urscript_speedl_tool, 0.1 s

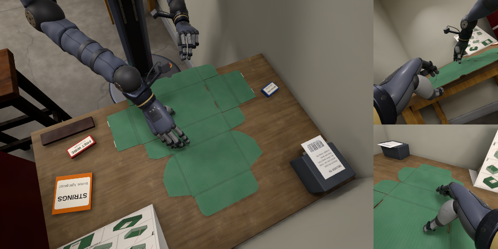R 4 601 249, 47 88 10, 37 -10 -92, 96, tips 15 -12 123, 21 106 124, 4 106 125, -13 107 122, -28 102 103. L 20 594 541, 9 62 -78, -26 77 58, 41, tips 15 -19 124, 24 -75 125, 6 -75 125, -10 -40 66, -21 -39 60. Base. Camera 631, 4 92 39, 100 -5 0

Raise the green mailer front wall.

speedl(in_tool([-0.012, 0.001, 0.023, 0.00, 0.00, 0.00]), a=5) # right
rq_move(0) # right
set_thumb([0.000, 0.000, 0.000]) # right
set_index([0.000, 0.000, 0.000]) # right
set_middle([0.000, 0.000, 0.000]) # right
set_ring([0.000, 0.000, 0.000]) # right
set_little([0.000, 0.000, 0.000]) # right
speedl(in_tool([0.015, 0.049, 0.084, 0.54, 0.00, 0.13]), a=5) # left
rq_move(145) # left
set_thumb([-0.001, -0.016, 0.000]) # left
set_index([0.000, 0.000, 0.000]) # left
set_middle([0.000, 0.000, 0.000]) # left
set_ring([0.000, 0.000, 0.000]) # left
set_little([0.000, 0.000, 0.000]) # left
set_base([0.000, 0.000, 0.00])
